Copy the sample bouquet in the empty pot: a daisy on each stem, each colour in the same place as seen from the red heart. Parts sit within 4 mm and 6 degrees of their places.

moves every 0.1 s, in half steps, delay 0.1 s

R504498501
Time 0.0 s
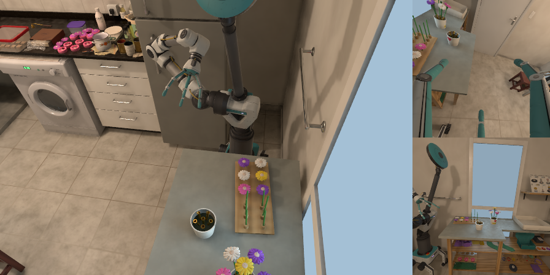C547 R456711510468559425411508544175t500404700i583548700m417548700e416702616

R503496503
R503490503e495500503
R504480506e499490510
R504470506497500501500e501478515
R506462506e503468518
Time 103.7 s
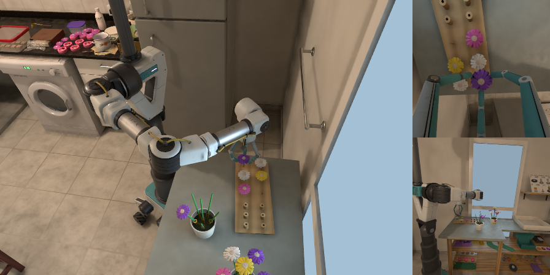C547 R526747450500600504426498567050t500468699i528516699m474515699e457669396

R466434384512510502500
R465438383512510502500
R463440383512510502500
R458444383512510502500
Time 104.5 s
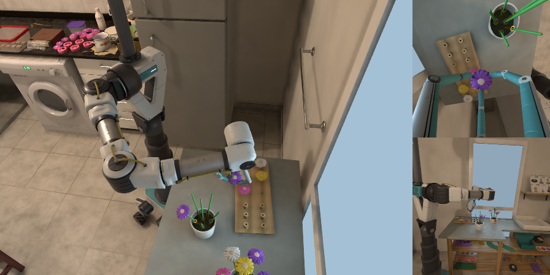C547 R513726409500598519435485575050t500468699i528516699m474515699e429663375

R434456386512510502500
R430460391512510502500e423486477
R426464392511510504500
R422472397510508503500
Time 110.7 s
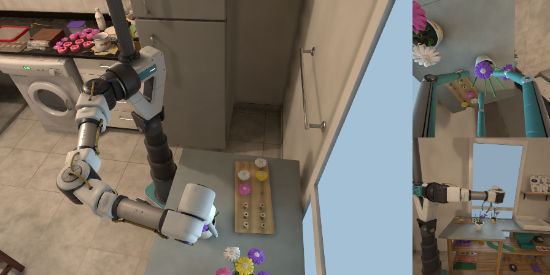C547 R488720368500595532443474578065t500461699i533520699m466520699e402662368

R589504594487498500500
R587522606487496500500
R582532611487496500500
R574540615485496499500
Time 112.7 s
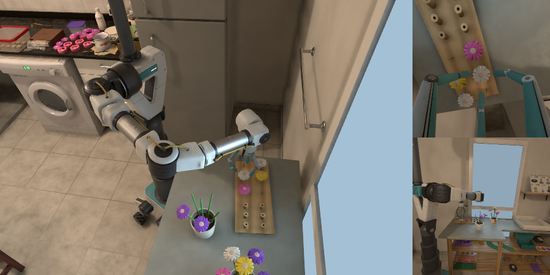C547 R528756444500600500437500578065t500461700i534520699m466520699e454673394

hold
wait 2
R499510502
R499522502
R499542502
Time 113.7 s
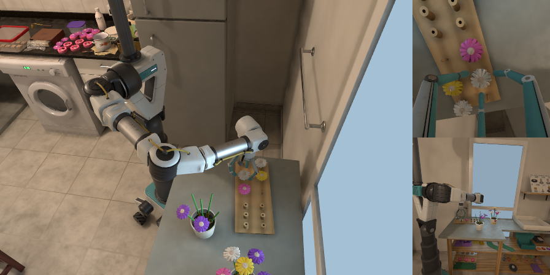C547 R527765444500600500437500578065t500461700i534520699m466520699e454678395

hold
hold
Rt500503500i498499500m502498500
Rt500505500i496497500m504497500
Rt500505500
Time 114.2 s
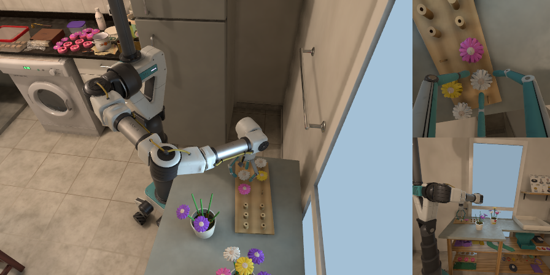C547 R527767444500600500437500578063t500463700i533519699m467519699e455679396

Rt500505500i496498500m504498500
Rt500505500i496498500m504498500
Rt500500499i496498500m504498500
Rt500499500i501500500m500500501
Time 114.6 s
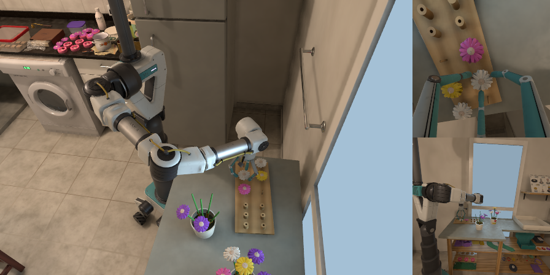C547 R527767444500600500437500578053t500467700i529517699m471517699e455679396

Rt500506499i495497499m505497499
Rt500512498i489493497m511493497
Rt500515497i483490496m516490495
Ri484491496
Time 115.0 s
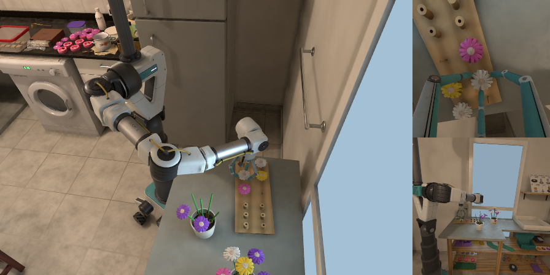C547 R527767444500600500437500578050t500468699i528516699m473516699e455679396

R499498504
Rm515491496
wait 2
R499486504
R499470504
R496442501
R489422496499498497500
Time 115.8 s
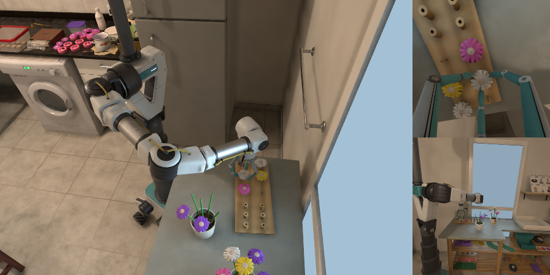C547 R527764444500600500437500578050t500468699i527516699m473516699e455676395

R469406486495496496500
R445402474491492495500
R422408462489490496500
R409416456487488494500
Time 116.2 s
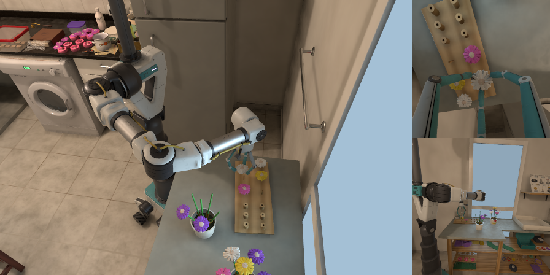C547 R523751441502600497435503576050t500469699i527516699m473516699e451670390

R402424451485486493500
R399430448484486493500
R397436447481484494500
R395442447481484494500
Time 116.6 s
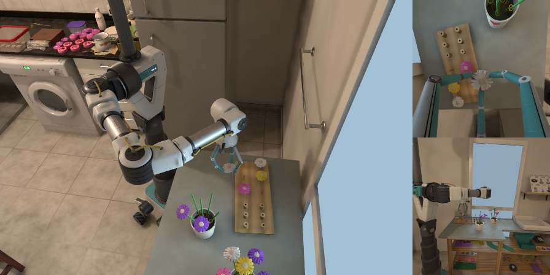C547 R507737432508599489430513570050t500469699i527516699m473516699e437660380

R394446444481484494500
R394448444484486493500e380462461
R395454442485488493500e372468467
R398462444487490496500e370476472
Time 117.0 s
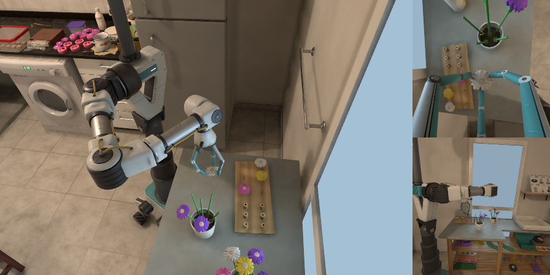C547 R487727420515597479424525560050t500469699i527516699m473516699e413651370

R412474448490492497500
R428486456492494498500
R454498468
R475506481
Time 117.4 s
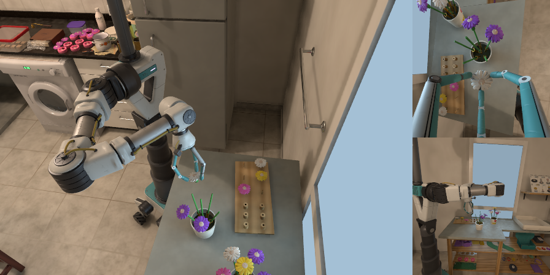C547 R473723410519595474422531555050t500469699i527516699m473516699e394650367

R490506492
hold
R499500502497500501500
hold
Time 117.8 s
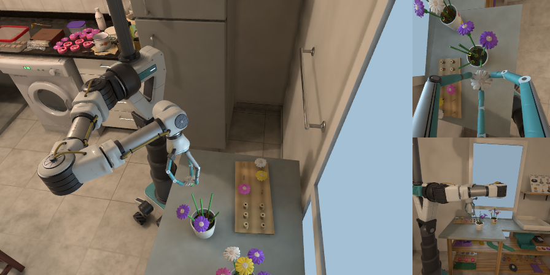C547 R471724408519595474422531555050t500469699i527516699m473516699e392651367

hold
hold
hold
hold
hold
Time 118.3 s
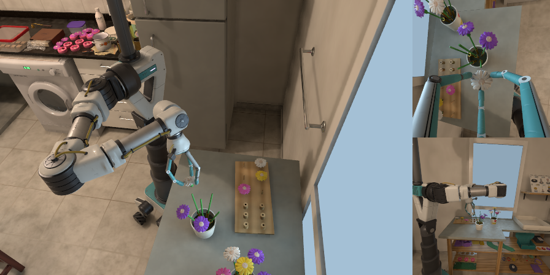C547 R471724408519594473422531554050t500469699i527516699m473516699e393651367

R500498500
R501498496
R501498492
R499498491
R499498489
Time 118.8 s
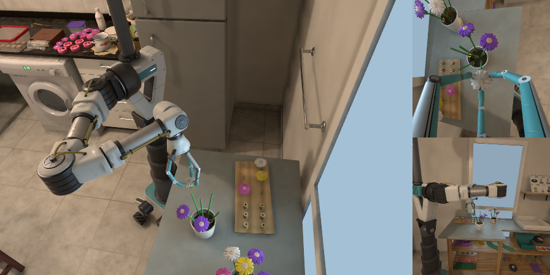C547 R471724406519595473422531554050t500469699i527516699m473516699e391651367

R499498489
R499500489498500499500
R499502489t500513497i484491496m515492497
R499502491
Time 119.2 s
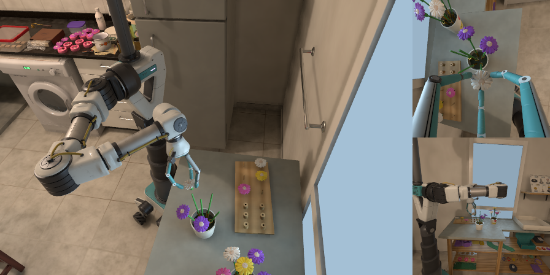C547 R471724404519594473422531554050t500469699i527516699m473516699e390652367

R499502491
R501504492
R501506492m516491496
R502508494
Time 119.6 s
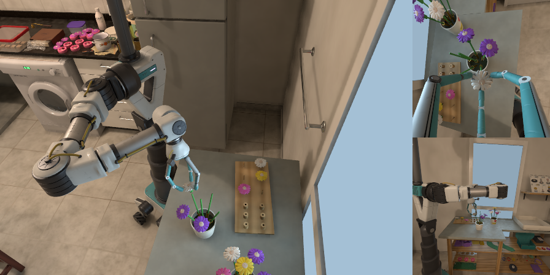C547 R470725402519594473422531554050t500469699i527517699m473517700e388652367

R503510497
R503510499
R503510499
R503510499
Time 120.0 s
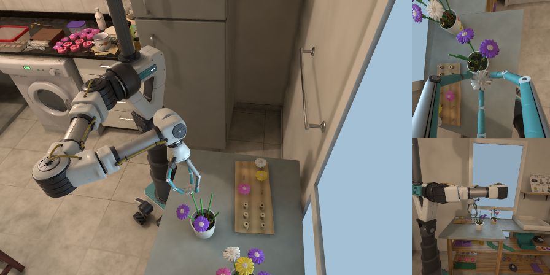C547 R471727400519594473422532554050t500469699i527517699m473517700e387653367

R503512499
R503512499
R503512499
R504510499
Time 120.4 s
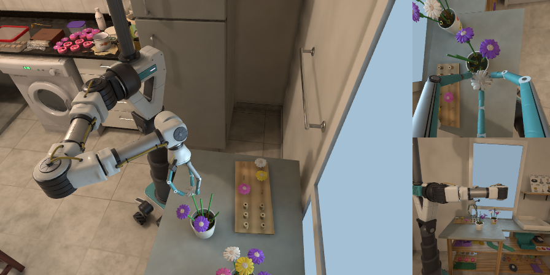C547 R471729400519594473422531554050t500469699i527517699m473517700e387655367

R504510501
R504510501
R502512501
R503510499
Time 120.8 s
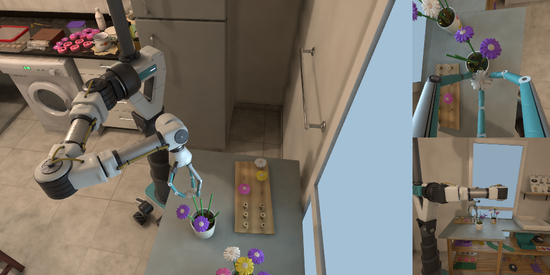C547 R472732399519594473422531554050t500469699i527517699m473517700e388656367

R499498504
hold
hold
hold
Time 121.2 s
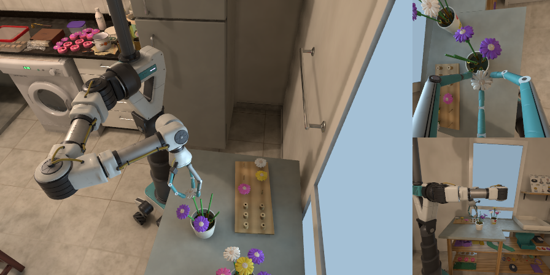C547 R472732399519594473422531554050t500469699i527517699m473517700e388656367

hold
R501498503
Rt500511497i486492496m514492496
Rt500505499i494496499m506496499
R499496504t500499500i501500500m499500500
R499494504t500499500i501500500
R499494504t500498500i501501500m499501500
R498486506t500498500i501501500m498501500
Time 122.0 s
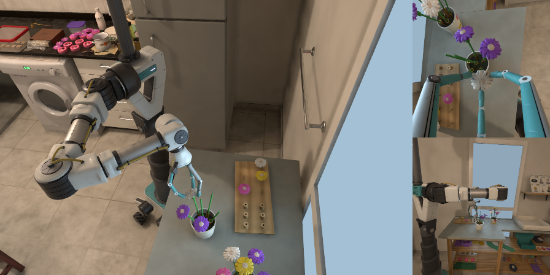C547 R472732399519594473422531554054t500467699i529517699m472517700e388656367

R496476511t500497500i503502500m497502500
R499462521t500495500i504502500m495502500
R510454535i504501500
R534462551502502501500
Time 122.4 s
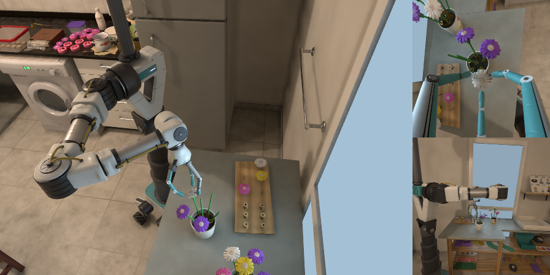C547 R472727401519594473422532554062t500463699i532519699m468519700e389654367

R564476569506504502500
R587496581509508505500t500499501e631490518
R602510586511508506500
R607520585511510506500
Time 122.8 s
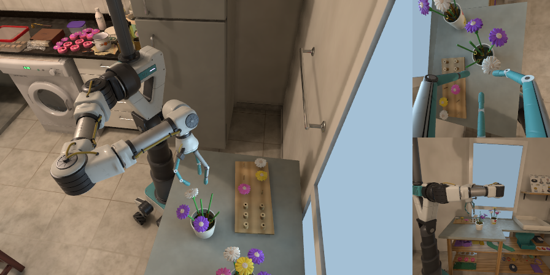C547 R480724410518595475423529557065t500461699i534519699m466520700e404652368

R605528583511510506500
R604532580513512506500
R605536578513512504500
R605538577515512505500
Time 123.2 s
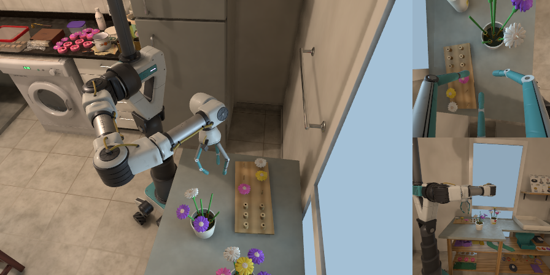C547 R498728425512597480426522563065t500460700i534519699m466520700e429654376

R605540577515510505500
R604542576515510505500
R604546576513510504500
R604548574513512504500
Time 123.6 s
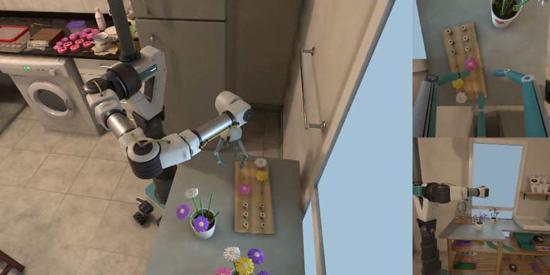C547 R516736438506599488429513570065t500460700i534519699m466520700e447661386

R602550573511510504500
R601552571511510504500
R596554567510508503500
R586554560508506502500
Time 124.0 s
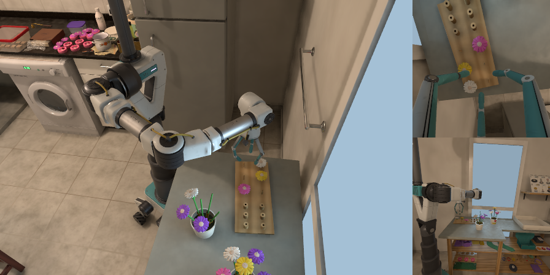C547 R534745451502600496434504575065t500460700i534519699m466520700e462668401

R570550550504504501500
R547540536503504499500
R529530522
R513518511
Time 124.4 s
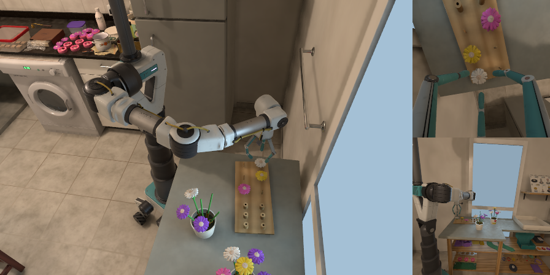C547 R547755461499600500437500577065t500460700i534519699m466520700e471674416

hold
hold
R499498504500500500500
hold
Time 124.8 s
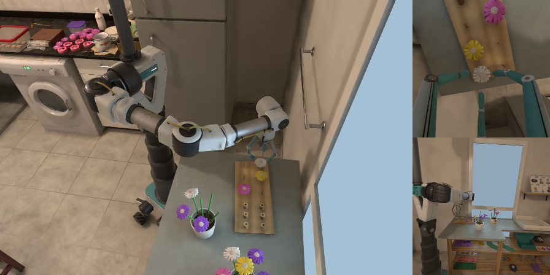C547 R549756462500600500437500578065t500460700i534519699m466520700e472675417

hold
R499506502
R499518502
R499536502
R499550502
R499550502
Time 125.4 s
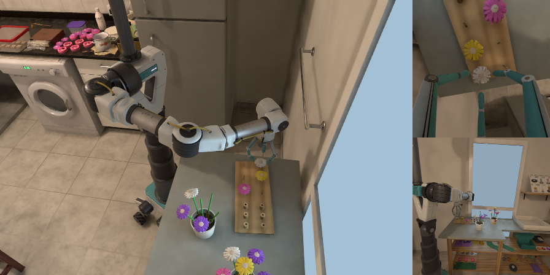C547 R549759462500600500437500578065t500460700i534519699m466520700e472677417

R499538502
R499520504
R499508504
hold
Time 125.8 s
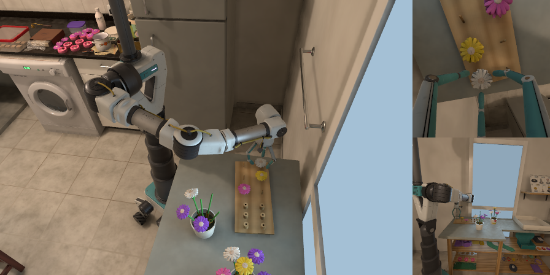C547 R549767462500600500437500577065t500460700i534519699m466520700e472681418

Rt500502500i499500500m501499500
Rt500506500i496498500m504497500
hold
Rt500506499i496498500m505497499
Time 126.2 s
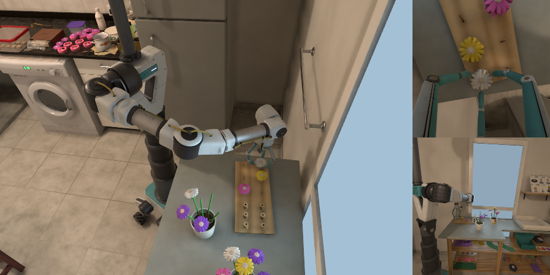C547 R549767462500600500437500578058t500465700i531518699m469518700e472681418

Rt500506499i496498500m505497499
Rt500501500i496498500m504498500
Ri501500500m504498500
Rt500505499i495497499m504498499
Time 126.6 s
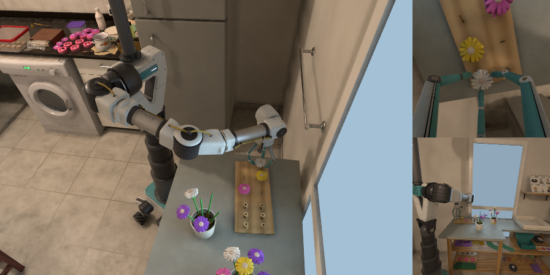C547 R549767462500600500437500578053t500466700i529517700m473516699e472681418

Rt500510497i489493497m510495497
Rt500515497i483490496m515492496
Rt500513497m514491496
Rm514491496
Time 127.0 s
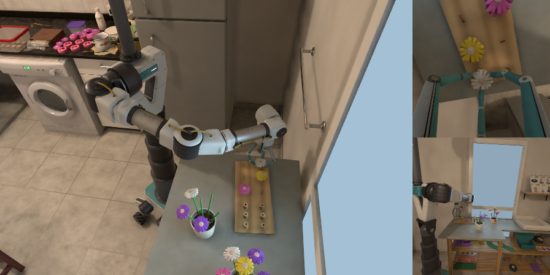C547 R549767462500600500437500578050t500468699i528517699m474515699e472681418

hold
Ri485490496
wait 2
R499486502
R499470502
R498446499
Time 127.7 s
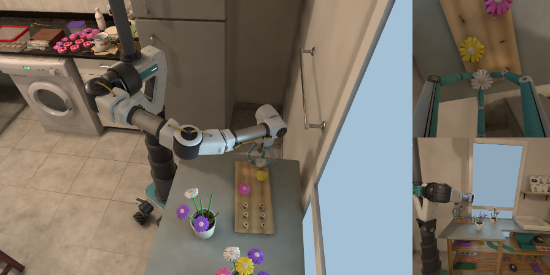C547 R549766462500600500437500577050t500468699i528517699m474515699e472680418

R494428494
R482416471501500504500i486489496m515492496
R471412446502502507500
R460416424503502509500
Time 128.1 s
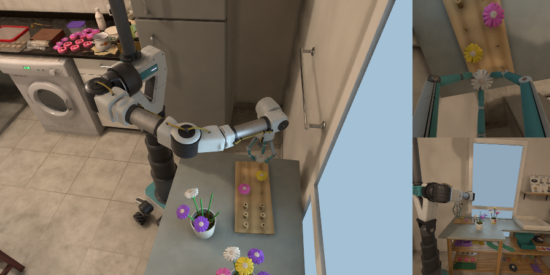C547 R546752457499600500437499578050t500468699i528517699m474515699e470673413

R451424410503504511500
R448432403504504512500
R446438400504504514500
R445444398503504516500
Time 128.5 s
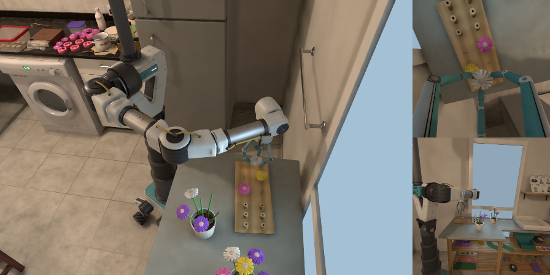C547 R537740441492600503439493579050t500468699i528517699m474515699e462667401

R445446398503504516500
R445450398503504516500
R444450395505504516500
R442454395505504516500
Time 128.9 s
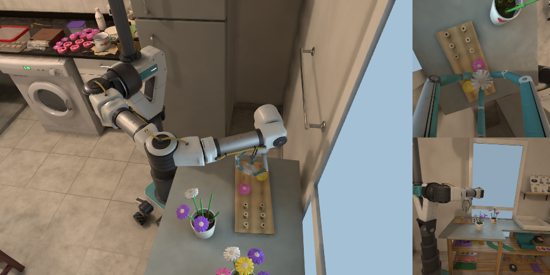C547 R529732425485599505442487580050t500468699i528517699m474515699e456664394

R442458395503504516500
R442462395503502516500e460460468
R439464396502502513500e457454469
R441468397502502513500e456452473
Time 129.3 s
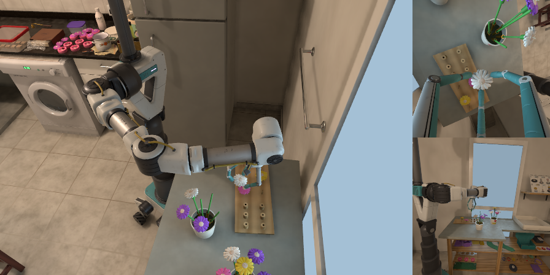C547 R518725406476597508445479581050t500468699i528517699m474515699e448660388

R442472401501504511500e457462476
R446482415501502509500i485489496m514490496e465482478
R455490433e471496480
R466500455501500504500e475504486
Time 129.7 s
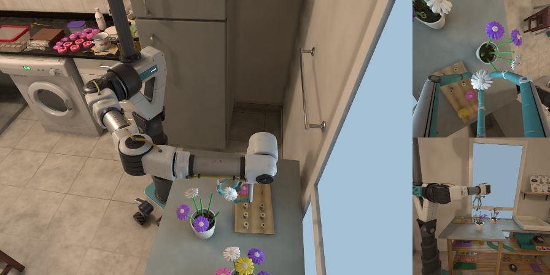C547 R508721389470595510447475581050t500468699i528517699m474515699e441652383

R478508476e486506491
R488508492e492504498
hold
hold
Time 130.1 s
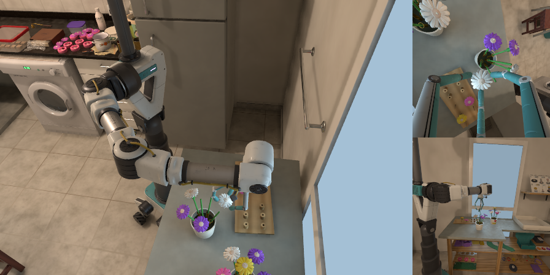C547 R504723384469594510448474581050t500468699i528517699m474515699e437653380

hold
hold
hold
hold
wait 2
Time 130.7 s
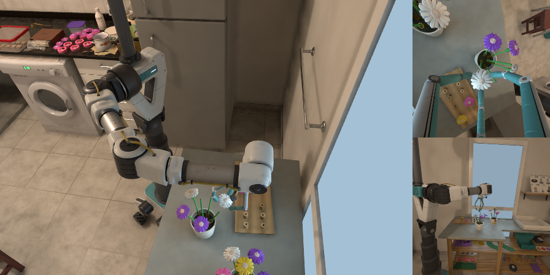C547 R504722384469594510448474581050t500468699i528517699m474515699e437652380

R499498502
R497500497t500512498i486488496m515491496
R496500494
R493502489
R493502489
R493502489
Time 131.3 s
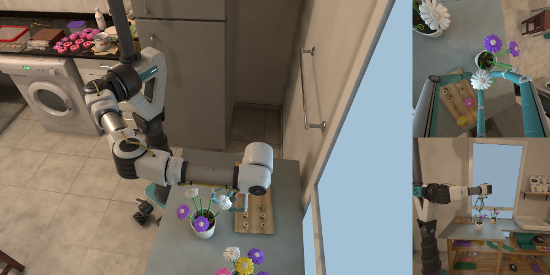C547 R504723382469594510448474581050t500468699i529516699m474515699e437653380

R494502492
R494502492
R494504494
R494504494
